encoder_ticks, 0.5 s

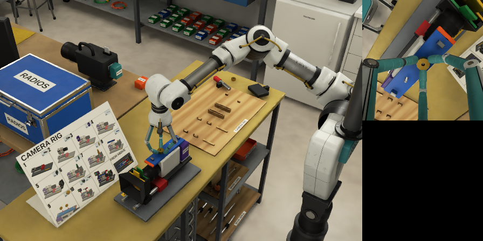R joints 118 -8 -115 77 123 -72 66, 567 172 184, 2 -2 -100, 99 13 2, 19, tips 0 -16 199, 14 9 199, -13 8 199. Torso joints 402. Base. Camera -169 1085 1300, 44 -63 -64, -81 -58 1
3394,1959,735,2926,3448,1232,2796,19,0,-16,199,14,9,199,-13,8,199,402,0,0,2048

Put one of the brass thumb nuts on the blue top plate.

3435,1930,673,2915,3527,1277,3552,4,0,-9,197,4,4,196,-3,3,196,402,0,0,2048
